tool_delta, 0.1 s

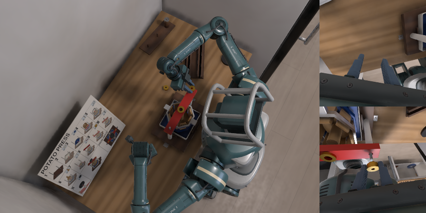R 108 1359 580, 55 82 -16, 27 1 96, 27. L -105 1394 249, 1 100 -1, 87 0 49, 43. Base. Camera 1607, -3 94 34, 100 3 0

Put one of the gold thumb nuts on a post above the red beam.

R503500504500501500494 L500500500 B500500500
